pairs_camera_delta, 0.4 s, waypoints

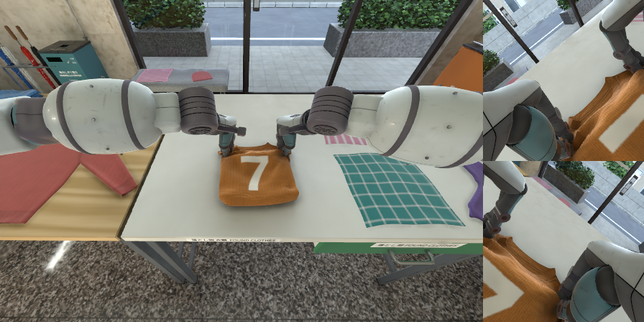R 144 -41 642, -1 66 75, -21 -73 65, 0, tips 20 46 153, 27 64 154, 7 63 154. L -49 -41 644, 0 66 75, -22 73 -65, 0, tips 21 -44 153, 30 -61 155, 5 -60 154. Base. Head 0 48. Camera 1275, 0 -67 -74

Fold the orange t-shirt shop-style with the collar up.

R: position x=+1 y=-35 z=+19 rotation rx=+0.2 ry=+0.1 rz=+0.0 grip=+1 thumb thumb_x=+4 thumb_y=+31 thumb_z=-14 index index_x=+1 index_y=-21 index_z=-10 middle middle_x=+0 middle_y=-10 middle_z=-6 | L: position x=+0 y=-34 z=+20 thumb thumb_x=+4 thumb_y=-34 thumb_z=-14 index index_x=-2 index_y=+23 index_z=-11 middle middle_x=+2 middle_y=+10 middle_z=-5 | base forward=+0 left=+0 turn_left=+0.0 | head pan=+0.8 tilt=-0.1
